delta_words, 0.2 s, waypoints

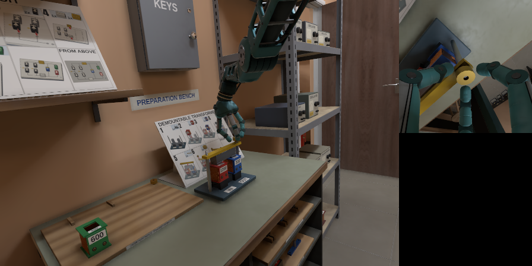R 125 206 877, 25 96 -13, 85 -28 -44, 39, tips 0 -29 152, 24 14 152, -23 13 152. Base. Camera 1203, -2 20 98, 99 11 0

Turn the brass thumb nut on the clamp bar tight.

R right 0 ccw 30 open 3t500499500i501501500m498501500
